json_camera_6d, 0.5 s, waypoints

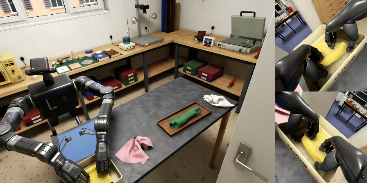R -281 434 841, 21 72 65, 84 20 -50, 42, tips 15 18 125, 21 75 125, 4 75 125, -12 76 121, -28 78 110. L -205 401 879, -12 88 46, -24 -48 84, 42, tips 15 -19 124, 21 -75 126, 4 -75 125, -13 -76 121, -27 -78 109. Base. Camera 823, -8 -84 -54
{"right": {"position": [-0.281, 0.434, 0.841], "rotation": [0.495, -0.659, 0.567, 0.842, 0.202, -0.500], "gripper": 0.042, "thumb": [0.015, 0.018, 0.125], "index": [0.021, 0.075, 0.125], "middle": [0.004, 0.075, 0.125], "ring": [-0.012, 0.076, 0.121], "little": [-0.028, 0.078, 0.110]}, "left": {"position": [-0.205, 0.401, 0.879], "rotation": [-0.963, 0.010, -0.269, -0.241, -0.478, 0.845], "gripper": 0.042, "thumb": [0.015, -0.019, 0.124], "index": [0.021, -0.075, 0.126], "middle": [0.004, -0.075, 0.125], "ring": [-0.013, -0.076, 0.121], "little": [-0.027, -0.078, 0.109]}, "base": [0.000, 0.000, 0.000]}

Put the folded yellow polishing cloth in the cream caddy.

{"right": {"position": [-0.280, 0.435, 0.841], "rotation": [0.495, -0.659, 0.567, 0.842, 0.201, -0.500], "gripper": 0.042, "thumb": [0.015, 0.018, 0.125], "index": [0.022, 0.075, 0.125], "middle": [0.004, 0.075, 0.125], "ring": [-0.012, 0.076, 0.121], "little": [-0.028, 0.078, 0.110]}, "left": {"position": [-0.204, 0.403, 0.879], "rotation": [-0.963, 0.010, -0.269, -0.241, -0.477, 0.845], "gripper": 0.042, "thumb": [0.015, -0.018, 0.125], "index": [0.021, -0.075, 0.126], "middle": [0.004, -0.075, 0.125], "ring": [-0.013, -0.076, 0.121], "little": [-0.027, -0.078, 0.109]}, "base": [0.000, 0.000, 0.000]}
